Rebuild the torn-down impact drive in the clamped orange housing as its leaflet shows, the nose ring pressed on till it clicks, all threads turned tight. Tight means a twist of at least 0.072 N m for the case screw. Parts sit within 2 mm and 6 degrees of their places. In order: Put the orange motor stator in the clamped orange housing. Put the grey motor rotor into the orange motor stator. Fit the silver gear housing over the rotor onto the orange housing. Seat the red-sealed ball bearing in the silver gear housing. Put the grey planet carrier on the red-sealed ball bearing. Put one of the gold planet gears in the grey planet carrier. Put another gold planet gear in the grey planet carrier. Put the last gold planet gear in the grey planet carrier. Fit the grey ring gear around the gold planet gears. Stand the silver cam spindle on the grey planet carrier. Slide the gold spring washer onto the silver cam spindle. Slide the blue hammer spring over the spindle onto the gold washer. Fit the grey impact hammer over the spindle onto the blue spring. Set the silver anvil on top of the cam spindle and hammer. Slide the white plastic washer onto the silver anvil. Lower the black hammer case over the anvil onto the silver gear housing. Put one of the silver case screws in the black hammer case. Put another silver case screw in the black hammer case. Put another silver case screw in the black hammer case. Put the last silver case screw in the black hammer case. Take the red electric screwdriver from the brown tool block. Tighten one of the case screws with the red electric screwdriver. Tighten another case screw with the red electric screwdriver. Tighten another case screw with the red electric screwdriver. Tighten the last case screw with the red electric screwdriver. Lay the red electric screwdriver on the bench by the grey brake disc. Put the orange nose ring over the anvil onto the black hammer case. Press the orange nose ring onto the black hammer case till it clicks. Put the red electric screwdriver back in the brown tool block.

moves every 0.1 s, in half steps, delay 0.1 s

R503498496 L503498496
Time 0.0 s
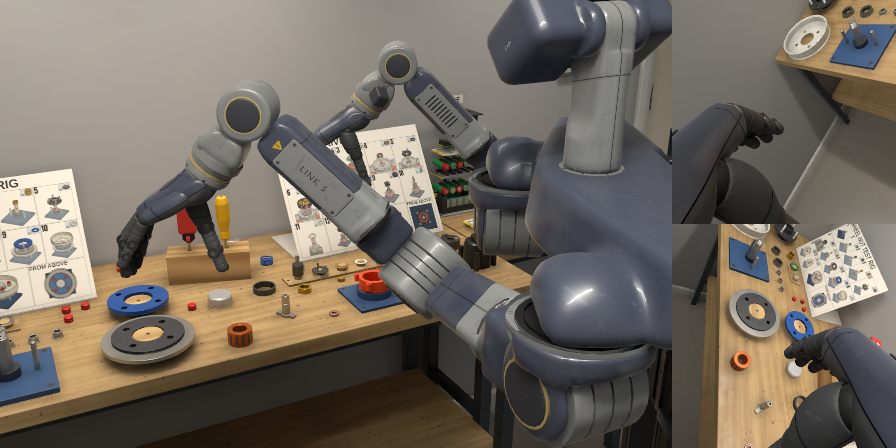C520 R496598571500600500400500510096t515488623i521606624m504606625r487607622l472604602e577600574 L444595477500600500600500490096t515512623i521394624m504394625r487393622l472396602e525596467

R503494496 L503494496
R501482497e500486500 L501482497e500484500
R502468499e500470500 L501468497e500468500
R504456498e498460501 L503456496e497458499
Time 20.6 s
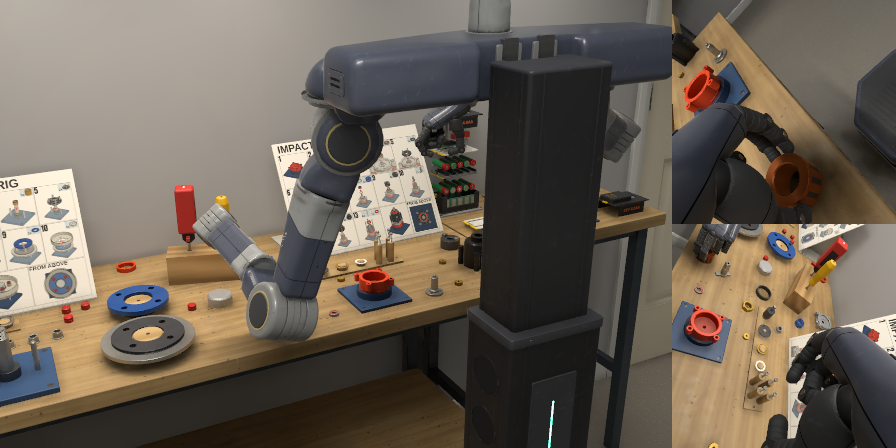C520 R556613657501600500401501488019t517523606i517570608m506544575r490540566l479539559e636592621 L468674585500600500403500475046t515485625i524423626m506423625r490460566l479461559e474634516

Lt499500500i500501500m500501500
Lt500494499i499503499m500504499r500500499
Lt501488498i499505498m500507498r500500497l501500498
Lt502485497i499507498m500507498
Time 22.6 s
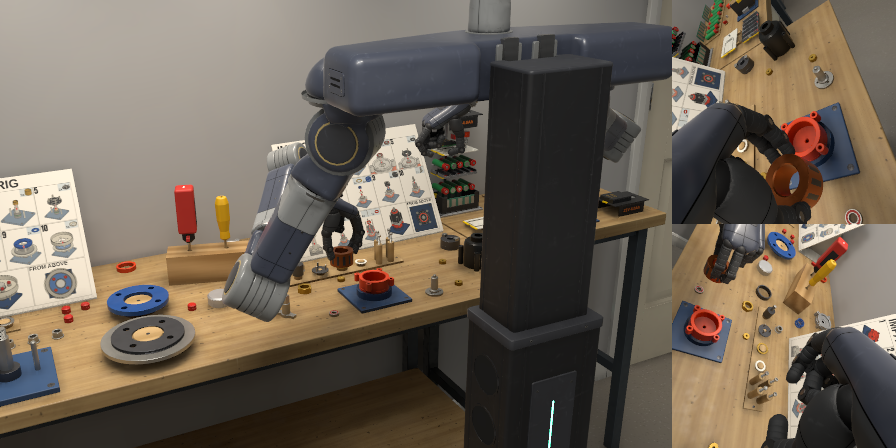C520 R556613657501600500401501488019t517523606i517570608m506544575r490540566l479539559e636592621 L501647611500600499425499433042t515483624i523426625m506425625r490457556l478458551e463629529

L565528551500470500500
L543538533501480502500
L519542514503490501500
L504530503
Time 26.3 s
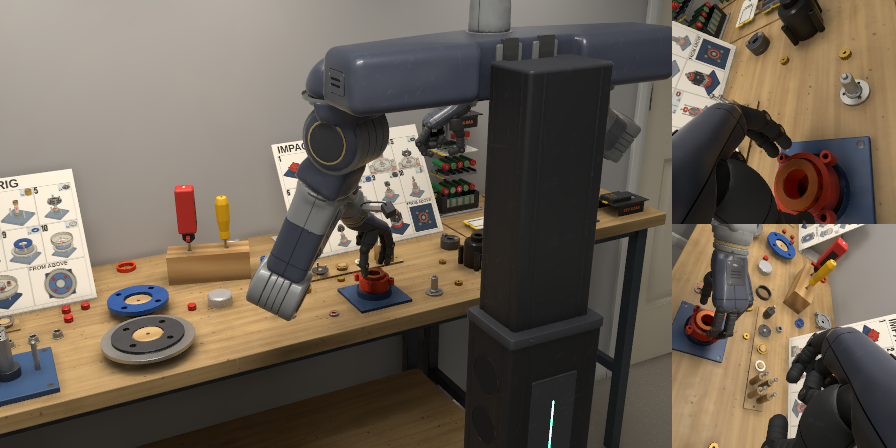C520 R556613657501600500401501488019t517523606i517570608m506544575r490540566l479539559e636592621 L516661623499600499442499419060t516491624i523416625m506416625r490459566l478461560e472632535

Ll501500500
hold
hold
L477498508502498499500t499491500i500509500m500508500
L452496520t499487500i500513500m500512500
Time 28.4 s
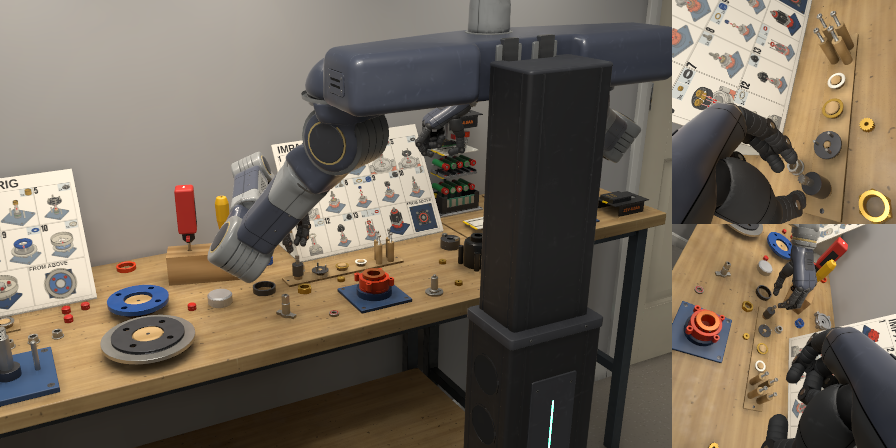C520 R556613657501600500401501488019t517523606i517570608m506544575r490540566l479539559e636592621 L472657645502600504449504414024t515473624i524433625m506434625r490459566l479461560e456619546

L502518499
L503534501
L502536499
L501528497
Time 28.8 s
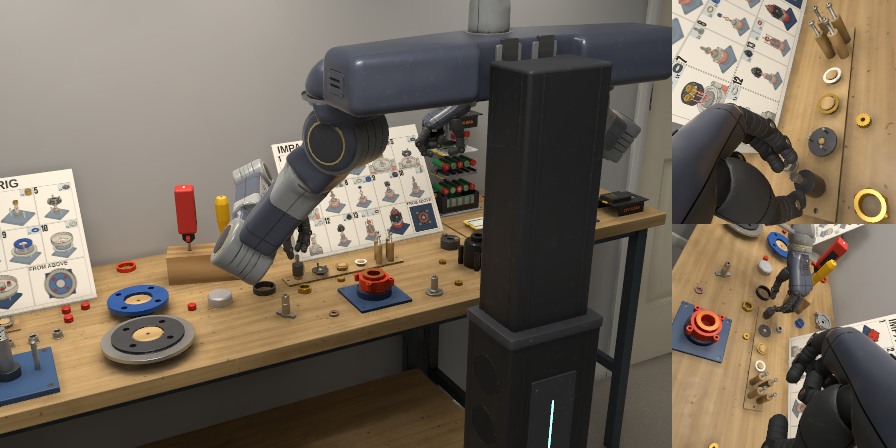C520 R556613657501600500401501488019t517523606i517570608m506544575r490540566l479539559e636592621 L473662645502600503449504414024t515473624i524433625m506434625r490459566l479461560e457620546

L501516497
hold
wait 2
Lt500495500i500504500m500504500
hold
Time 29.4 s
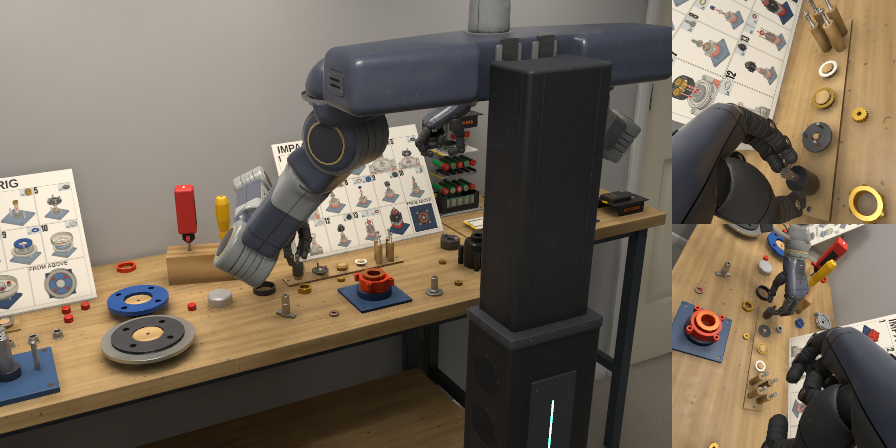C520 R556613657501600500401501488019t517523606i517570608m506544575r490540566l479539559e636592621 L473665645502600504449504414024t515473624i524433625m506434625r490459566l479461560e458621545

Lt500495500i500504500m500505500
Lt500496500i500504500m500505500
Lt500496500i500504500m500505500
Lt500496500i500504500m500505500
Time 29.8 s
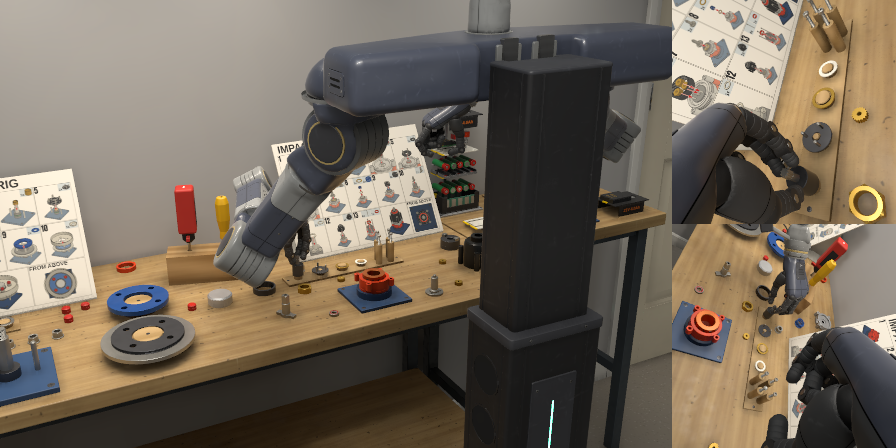C520 R556613657501600500401501488019t517523606i517570608m506544575r490540566l479539559e636592621 L473665645502600504449504414013t515467624i524438625m506439625r490459566l479461560e458621545

Lt500496500i500505500m500505500
L501500497t500495500i500505500m500505500
Lt500495500i500505500m500505500
Lt500495500m500504500
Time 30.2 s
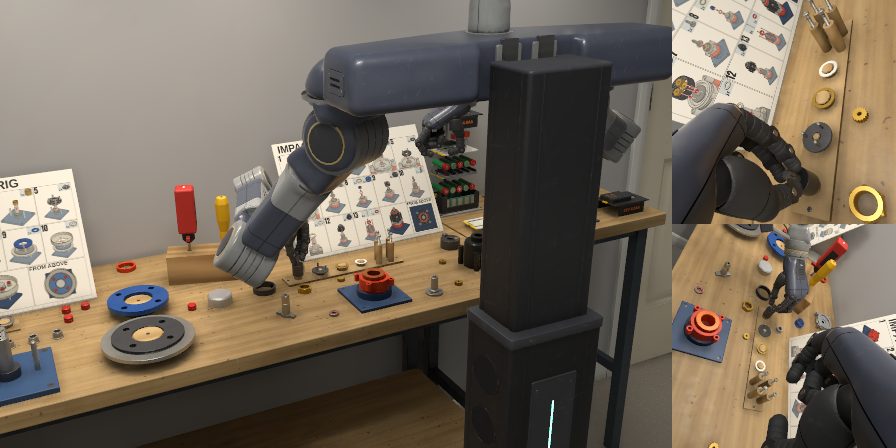C520 R556613657501600500401501488019t517523606i517570608m506544575r490540566l479539559e636592621 L473665645502600504449504414002t515462625i524444625m506445626r490459566l479461560e458621545

Lt500497499i499502499m500501499
Lt501493497i499504498m500503498r500500497l501499498
Lt501492496m500503497
Lt501491497i499506498m500505498r500500497l501500497
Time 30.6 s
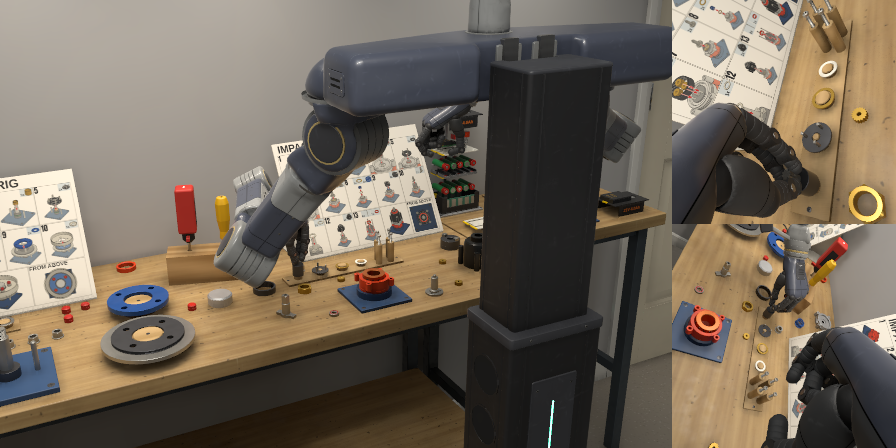C520 R556613657501600500401501488019t517523606i517570608m506544575r490540566l479539559e636592621 L473666645502600504449504414000t515460625i524445626m506447625r490459565l479461559e458621545

L501486497r500500497l500500497
L501468497i498507498m500502500r500500497
L503446496t500496499i499504499r500500497l500500498
L508430493r500499497l500499498e482482505
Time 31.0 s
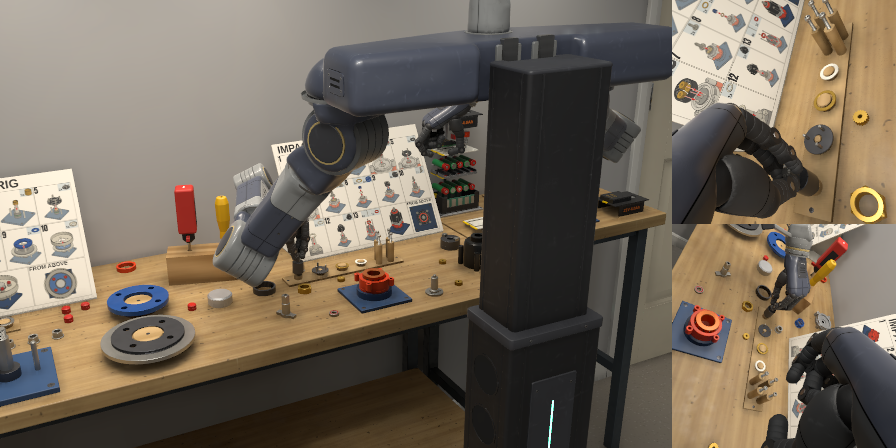C520 R556613657501600500401501488019t517523606i517570608m506544575r490540566l479539559e636592621 L473663645502600503449504414000t515458624i524445626m506451624r490460561l479460555e457621545

L528434485t501495498i499505498e487488498
L558458468t501494498l500499498e504508486
L581480456t501493497m500501499r499499499e517524477
L585492451i498505498r499499498l500499498e525528475
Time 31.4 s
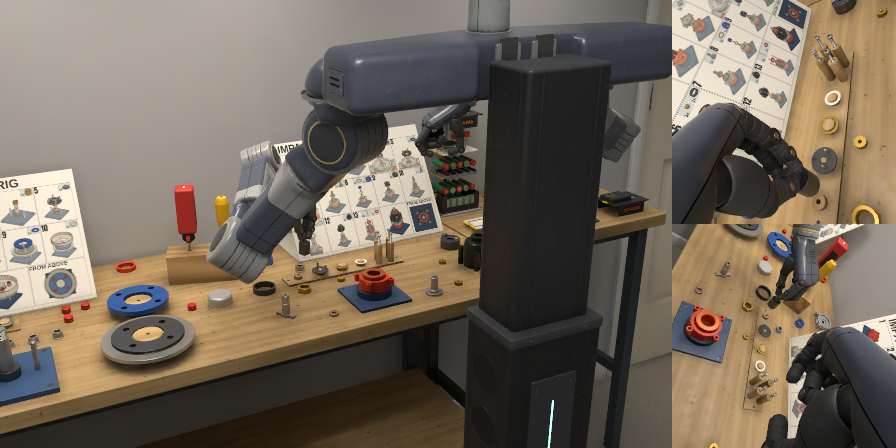C520 R556613657501600500401501488019t517523606i517570608m506544575r490540566l479539559e636592621 L479650642502600504449504414000t515458624i525445626m506451624r490459558l479459553e456620544

L584498454t501493498e529528477
L584500454r500499499e531526481
L582498455e532524483
L580498454e532522484
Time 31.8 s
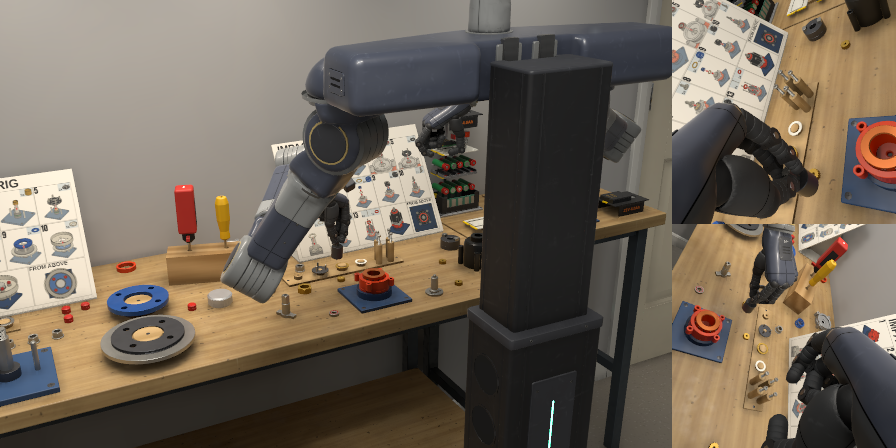C520 R556613657501600500401501488019t517523606i517570608m506544575r490540566l479539559e636592621 L498650631502600504449504414000t515458624i524445626m506451623r490458556l478458551e462626538

L571500459e527518487
L555498467
L536498478
hold
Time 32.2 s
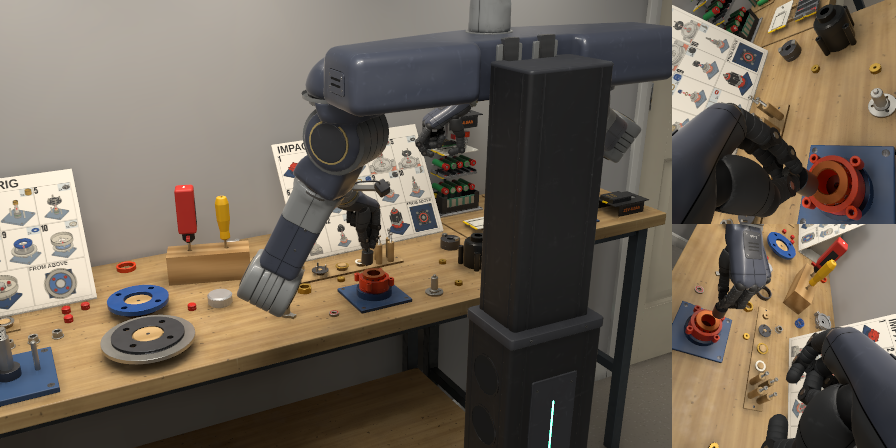C520 R556613657501600500401501488019t517523606i517570608m506544575r490540566l479539559e636592621 L513649623502600504449504414000t515458624i524445626m506451624r490457556l478458551e469631535

hold
L499498498
hold
L501504497
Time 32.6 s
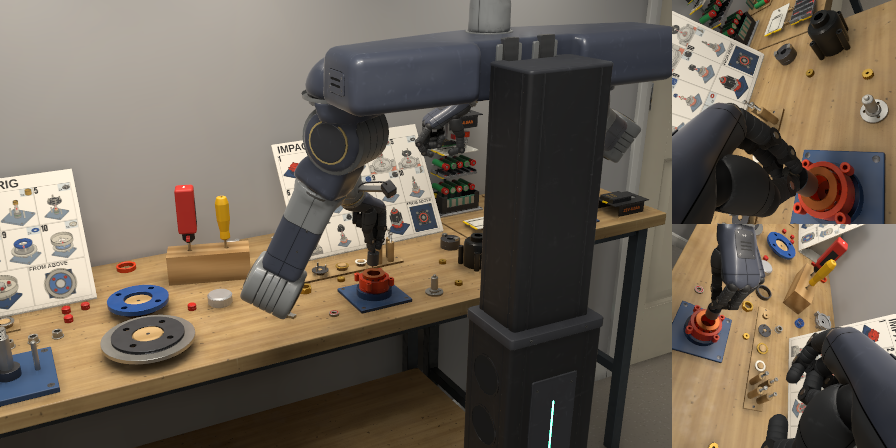C520 R556613657501600500401501488019t517523606i517570608m506544575r490540566l479539559e636592621 L515650622502600503449504414000t515458624i524445626m506451624r490457556l478458551e470631535

L501516497499500498500
L500524500498500496500
L500524500
L499526498
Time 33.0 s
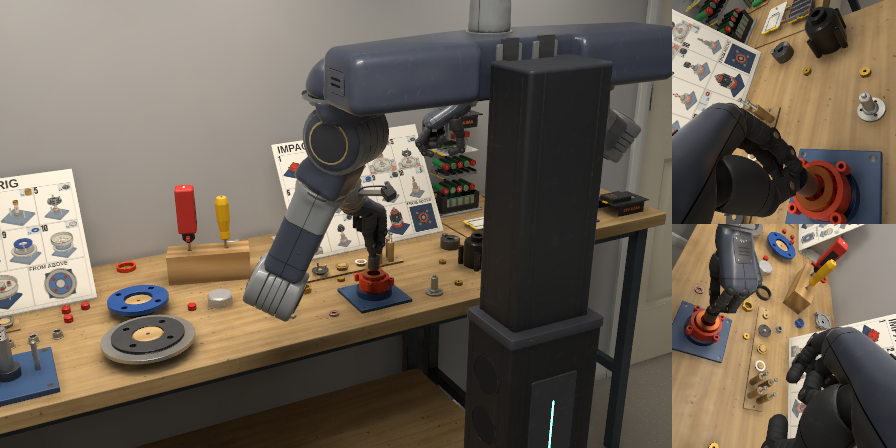C520 R556613657501600500401501488019t517523606i517570608m506544575r490540566l479539559e636592621 L516653622504600503449504414000t515458624i524445626m506451624r490457556l478458551e471632533

L498532496
L500534496
L501528497
L499518498
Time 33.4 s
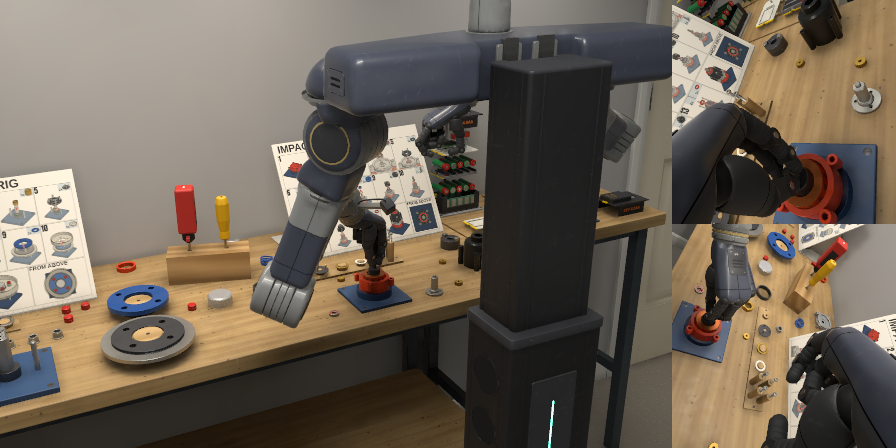C520 R556613657501600500401501488019t517523606i517570608m506544575r490540566l479539559e636592621 L516661622504600502449504414000t515458624i524445626m506451624r490457556l478458551e475634529

hold
hold
hold
R512500493500512500500 L501500497t501495498i499505498m500499500
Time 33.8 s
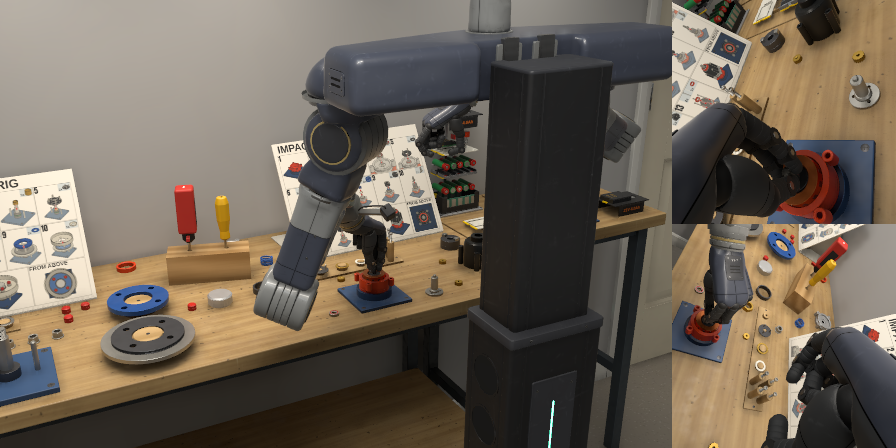C520 R556613657501600500401501488019t517523606i517570608m506544575r490540566l479539559e636592621 L515662622504600503449504414000t515458624i524445626m506451623r490457556l478458551e475634529

R527504492500524500500 Lt500502499i499500499m500494501r500500503l501501503
R535506490500530500500 Lt500509501i500494500m500489502r500501504l501503505
R539504488500534500500e538514461 L500498496t500511501i500493500m500488502r500502508l500501504
R542504488500536500500e537512459 Lt500509501i500494500m500488502l500501502
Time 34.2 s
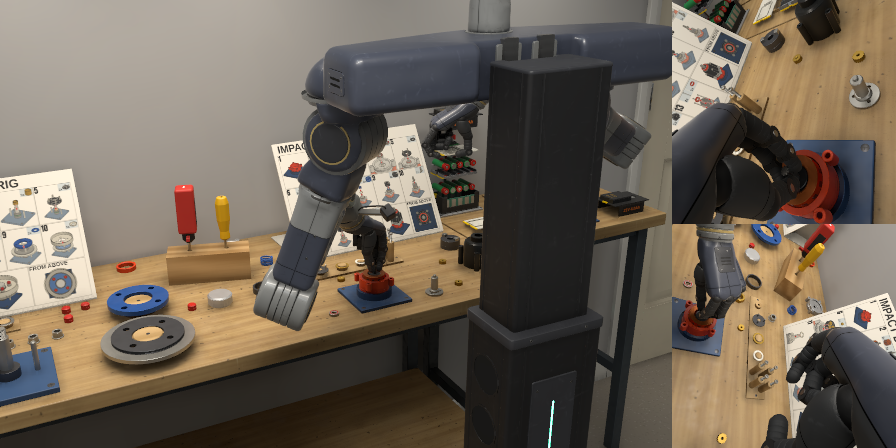C520 R561614656501600500400501503019t517523606i517570608m506544575r490540566l479539559e641595616 L516662622504600503449504414001t515460623i524442625m506447623r490458559l479460554e475634529

R541506491498536501500e534514458 L501496497i499496500m501490502r500501505l500500502
R540508489497536499500 L500494500r500500502
R540506489499536498500 L497486499i499500500m501500500r500500501l500500502
R540506489499536498500 L495466498i500502500m500503500
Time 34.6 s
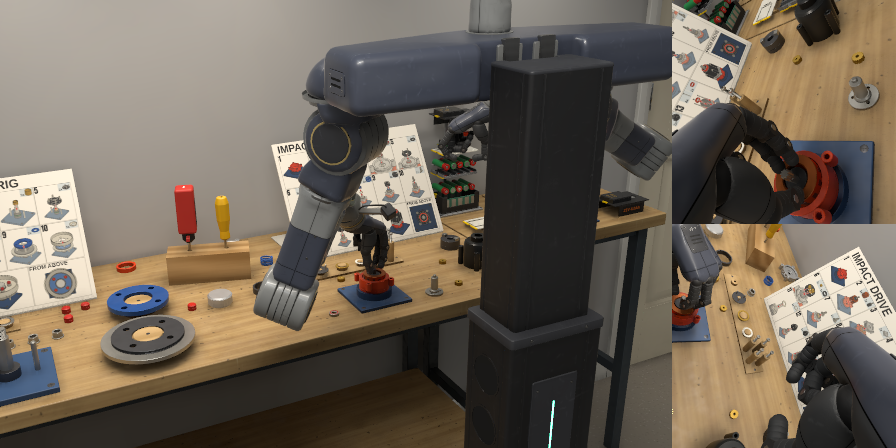C520 R570615654500600499405501531019t517523606i517570608m506544575r490540566l479539559e649598606 L516662622504600502449504414019t515469624i524436626m507434626r490460566l478461557e475634530

R541506487499536498500 L486446499500504500500l501500502
R541506487500536500500 L459436504500512500500
R540506489500536500500 L434432509500518500500e432458535
R540504489499536498500 L421432509499522503500
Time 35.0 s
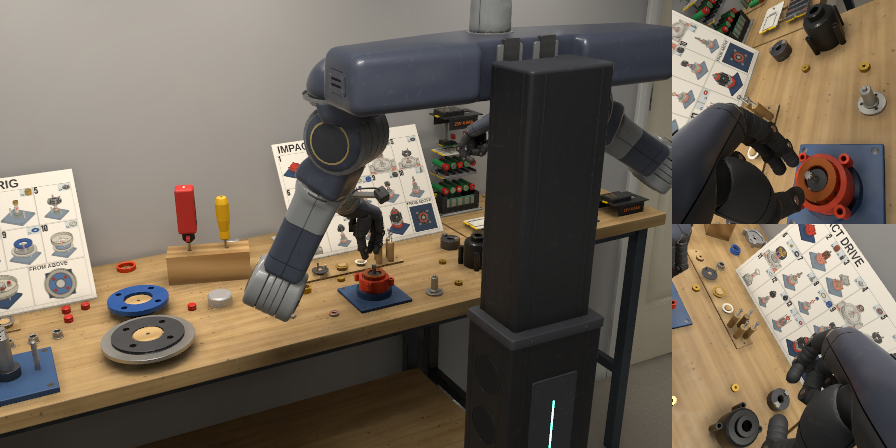C520 R579617652500600498417501556019t517523606i517570608m506544575r490540566l479539559e653602596 L512651623504600502446504416017t515469624i524437626m507437626r490460566l479461559e469631534

R539506488499536498500 L419432510499524503500
R540506489499536498500e512508464 L421432509498524501500
R542506488499536498500e510506465 L422432508498524501500
R542506488499536498500e507508467 L422432511499522503500
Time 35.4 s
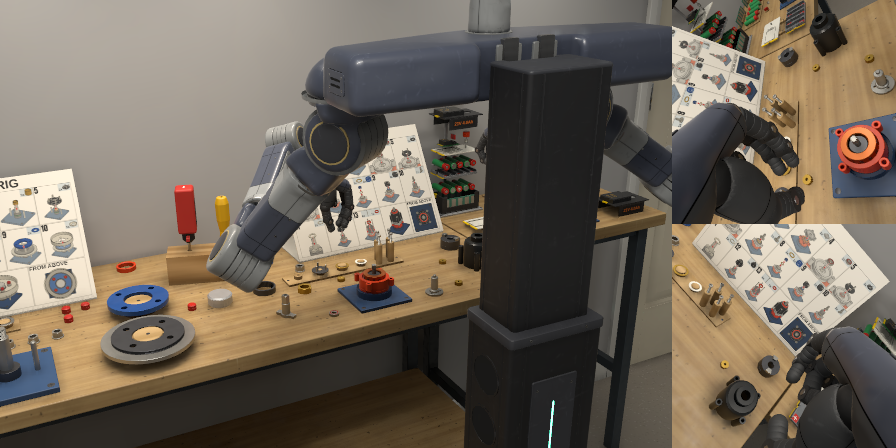C520 R588619650500600497436502577019t517523606i517570608m506544575r490540566l479539559e656605587 L494636626502600501432502427017t515469624i524437626m507437626r490460566l479461559e454620541

R542506488499536498500e505510468 L422432511499522503500
R540506489499536498500 L423434510499522503500
R540506489500536500500 L428438510499522503500
R542506488500536500500 L440448508498518501500
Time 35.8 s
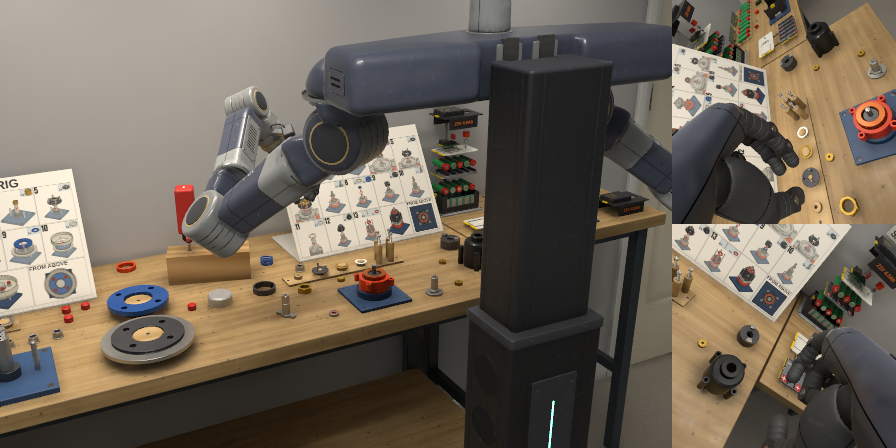C520 R597620648500600497460503592019t517523606i517570608m506544575r490540566l479539559e657607579 L477622629501600500420501440017t515469624i524437626m507437626r490460566l479461559e445606548

R542506488499536498500 L455460505500514500500
R542506488499536498500 L475478500
R542506488499536498500
R542506488499536498500e502502483
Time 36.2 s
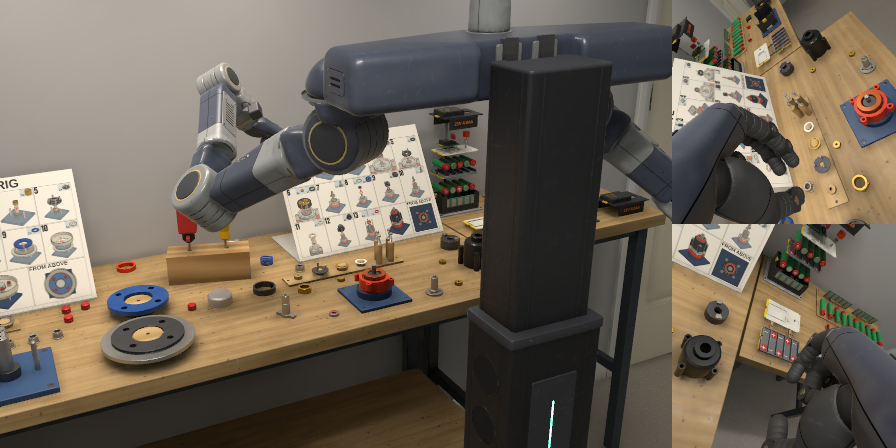C520 R606622646499600497487503599019t517523606i517570608m506544575r490540566l479539559e656610572 L467613630500600500414501449017t515469624i524438626m507437626r490460566l479461559e441598552

R540506489499536498500
R541506491499536498500
R542506488500536500500
R542506488500536500500
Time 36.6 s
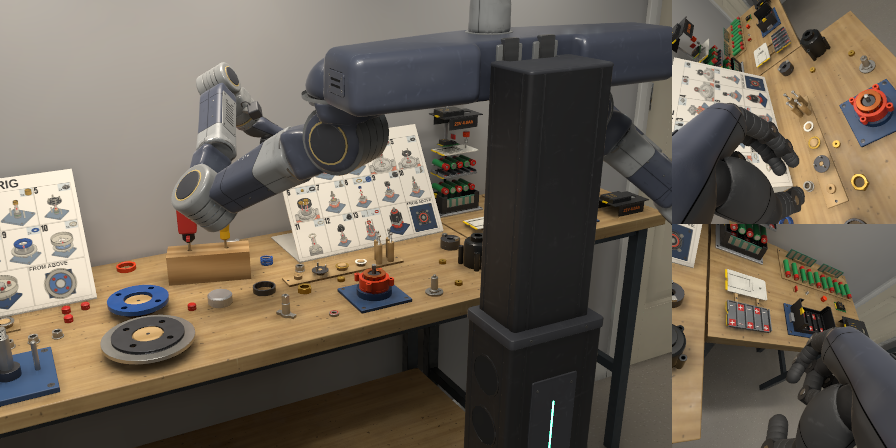C520 R615623644499600496515504599019t517523606i517570608m506544575r490540566l479539559e656612568 L467613630500600500414500449017t515469624i524438626m507437626r490460566l479461559e441598552

R540506489499534498500
R535504490499530498500
R527504492499524498500
R516502496500514500500
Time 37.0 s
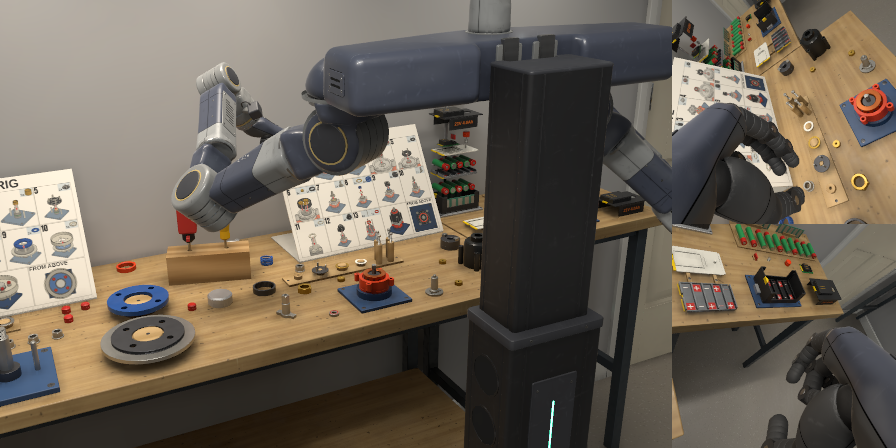C520 R624625642498600496540504592019t517523606i517570608m506544575r490540566l479539559e654614565 L467613630500600500414500448017t515469624i524438626m507437626r490460566l479461559e441598552

hold
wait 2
Rt500500501i500501502
Rt501495509i500508511m499501511
Rt502482517i501521517m499514534
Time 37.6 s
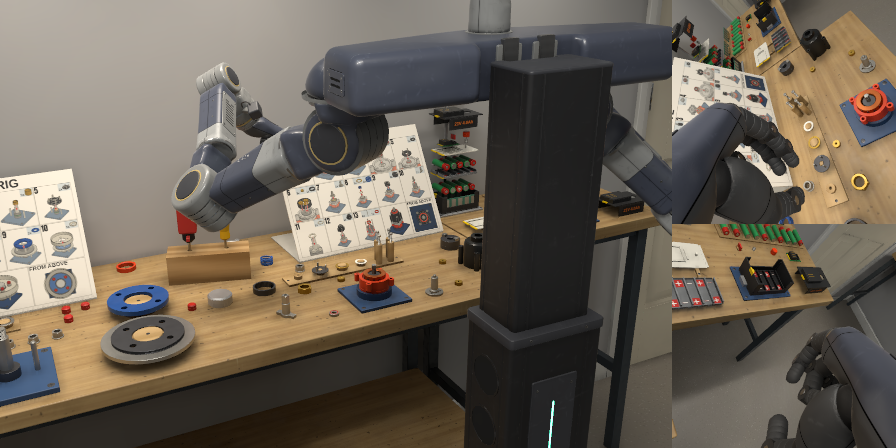C520 R626625642498600496545504589019t517523606i517571608m506544575r490540566l479539559e654614565 L467613630500600500414500448017t515469624i524438626m507437626r490460566l479461559e441598552

Rt500472515i505529513m499544547
Rt499472507m501557536
Rt497483500m501544514
Rt497492499i503504499m501523501
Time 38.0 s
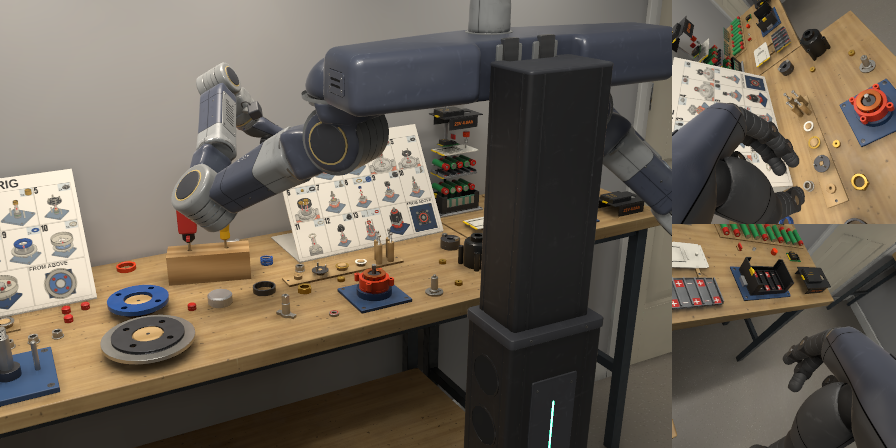C520 R626625642498600496545504589082t518496624i521602626m505583625r490540566l479539559e654614565 L467613630500600500414500448017t515469624i524438626m507437626r490460566l479461559e441598552

Rt498497499
hold
hold
B500500502
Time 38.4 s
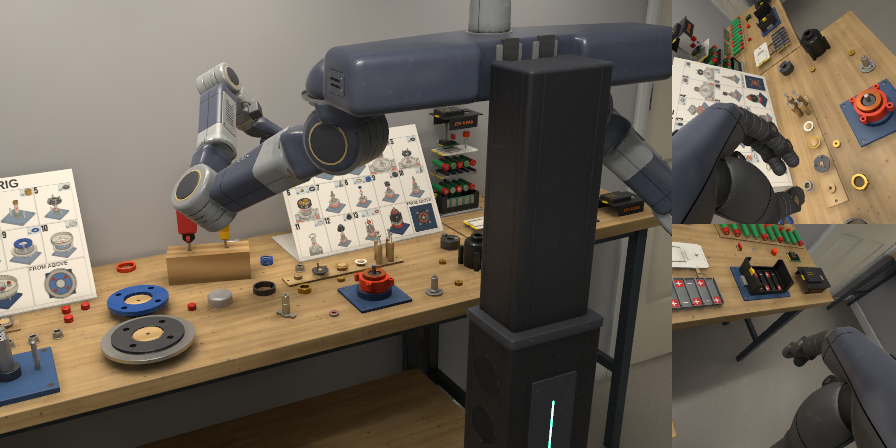C520 R626625642498600496545504589096t515488623i523605625m506606626r490540566l479539559e654614565 L467613630500600500414500448017t515469624i524438626m507437626r490460566l479461559e441598552

B501502508
B502503517
B503505527
L496500497500500500500 B504507535
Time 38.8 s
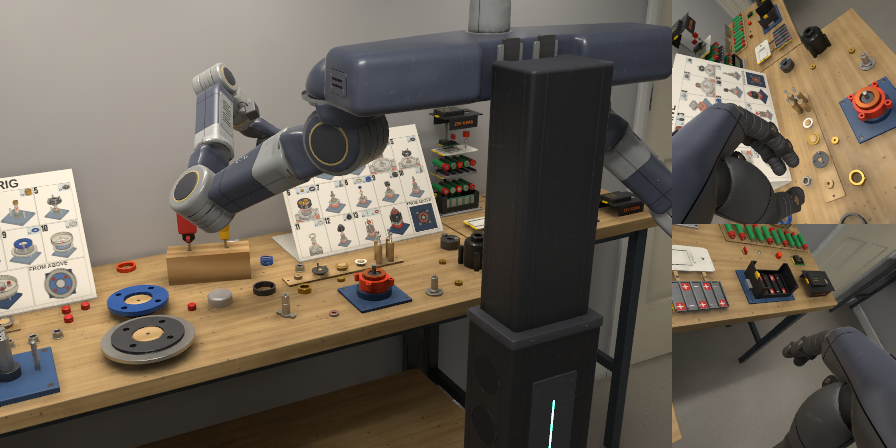C520 R623625644498600496543504590096t515488623i523605624m506606626r490540566l479539559e652614568 L464613628500600500416500446017t515469624i524438626m507437626r490460566l479461559e440598550

B505509543
B506509550
B506511557
B506512563
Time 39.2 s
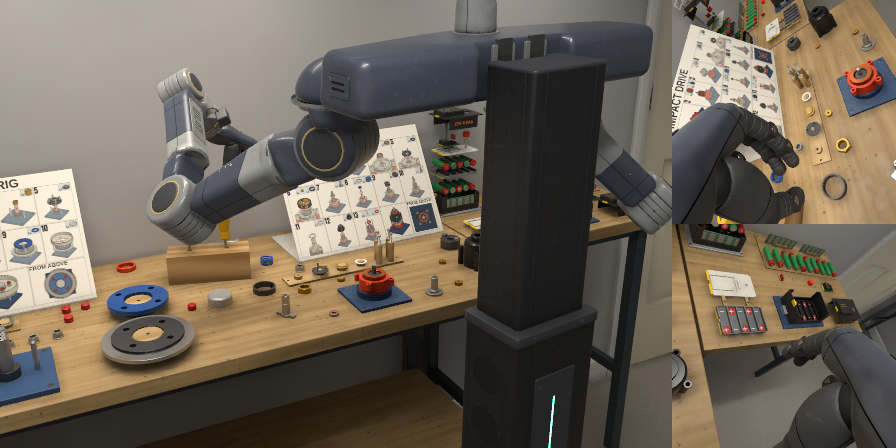C520 R599625653498600496529504596096t515488623i523605624m506606626r490540566l479539559e637614584 L444613613500600500425500434017t515469624i524438626m507437626r490460566l479461559e432598529

B507513569
B508514573
B508515576
B508515578
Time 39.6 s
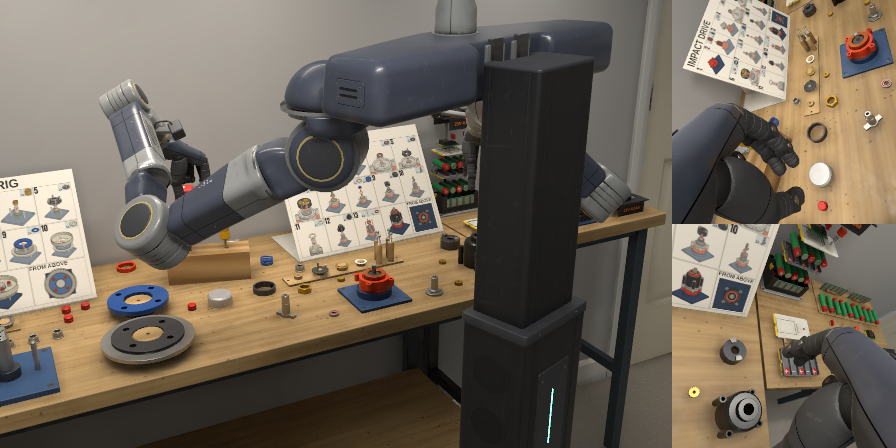C520 R568625658499600496511504599096t515488623i523605624m506606626r490540566l479539559e621614597 L423613591500600500438500421017t515469624i524438626m507437626r490460566l479461559e427598509

B508515580
B508515580
B508515579
B508515577
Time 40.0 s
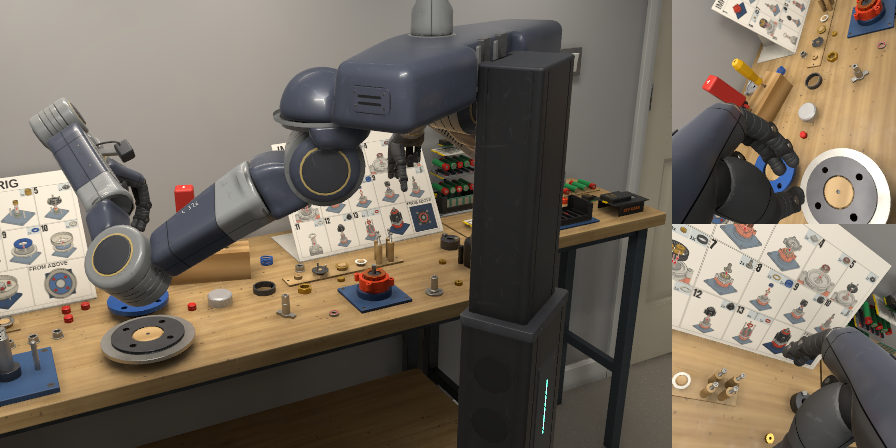C520 R527625657500600496486504599096t515488623i523605624m506606626r490540566l479539559e594614610 L403613557500600500459500409017t515469624i524438626m507437626r490460566l479461559e427598478

B508515575
B508514571
B507513566
B506511560
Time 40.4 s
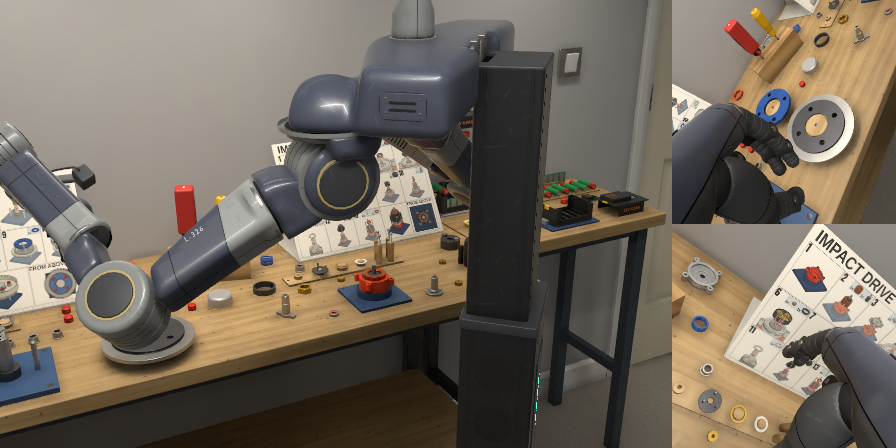C520 R490625647501600496464504593096t515488623i523605624m506606626r490540566l479539559e565614617 L392613520500600500481500402017t515469624i524438626m507437626r490460566l479461559e434598450

B506510553
R504498500500500500500 B505509546
Re501492506 B504507538
B503505530
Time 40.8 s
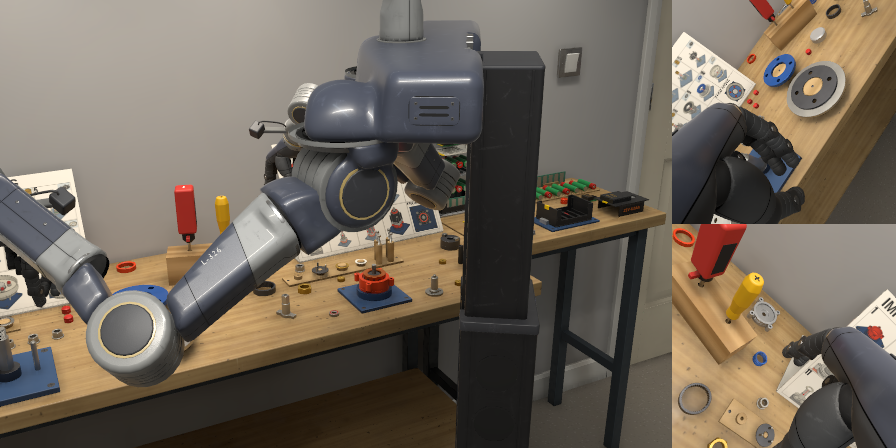C520 R465625634502600496449504586096t515488623i523605624m506606626r490540566l479539559e544614617 L390613493500600500498500400017t515469624i524438626m507437626r490460566l479461559e443598431

R504500503 B503504522
B502503513
hold
hold
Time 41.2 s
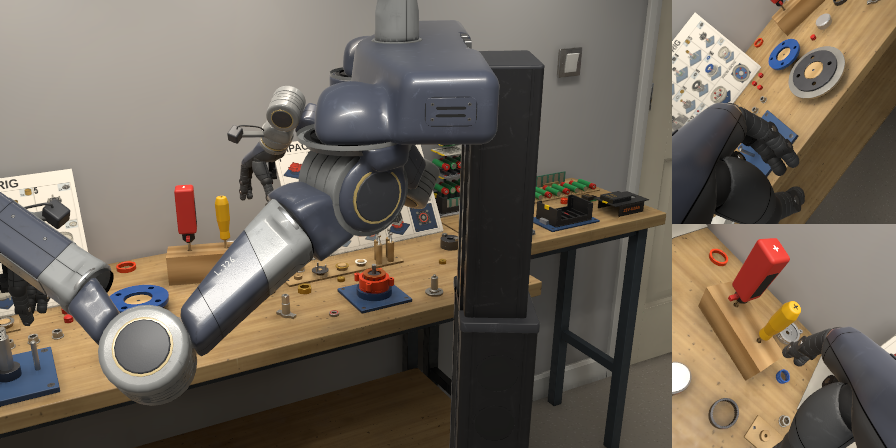C520 R455625628503600496443504582096t515488623i523605624m506606626r490540566l479539559e536613617 L390613482500600500505500400017t515469624i524438626m507437626r490460566l479461559e447598423

hold
hold
hold
hold
